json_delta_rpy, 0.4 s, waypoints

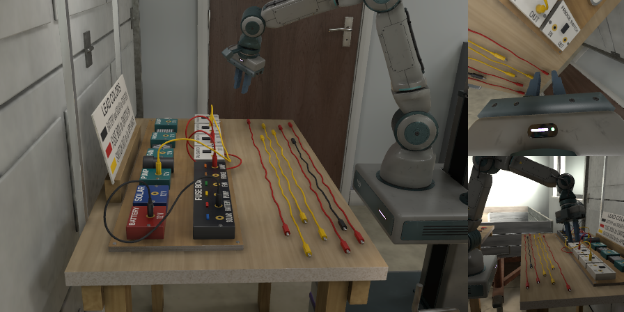R 532 -236 933, 10 -36 -93, 69 -64 33, 22. Base. Camera 672 1223 1266, -8 -93 -36, -100 7 3

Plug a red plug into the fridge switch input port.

{"arm": {"position": {"x": -20.2, "y": -25.9, "z": -35.1}, "rotation": {"roll": -13.3, "pitch": 16.5, "yaw": 12.9}}}
